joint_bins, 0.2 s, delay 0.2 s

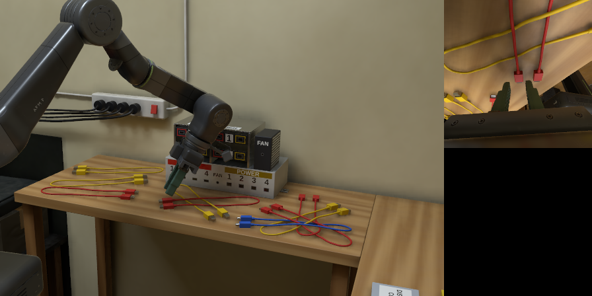R joints 36 54 63 14 89 -154, 469 -313 38, -20 45 -87, -92 -40 0, 27. Torso joints 360. Camera -706 -683 494, 94 19 -27, 20 -98 2

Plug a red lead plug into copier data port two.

128 129 128 128 126 128 62 128
